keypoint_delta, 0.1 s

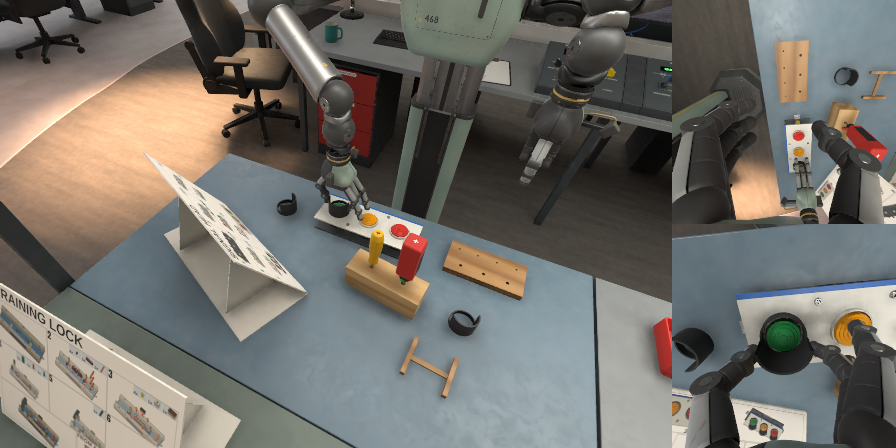R 21 674 714, 2 100 0, 89 -2 -45, 52, tips 0 -36 144, 23 78 145, 0 34 146, -23 78 145. L 417 439 581, -1 100 -1, -57 -1 -82, 65, tips 0 42 145, 23 -40 147, 0 -40 147, -23 -41 147. Base. Camera 759, 2 73 68, 100 -2 0

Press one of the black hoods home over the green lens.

R501503500513500493486500506t500540484i500500500m500444470r500500500 L500500500498500497503500504t500499500i500500500m500500500r500500500 B500500500
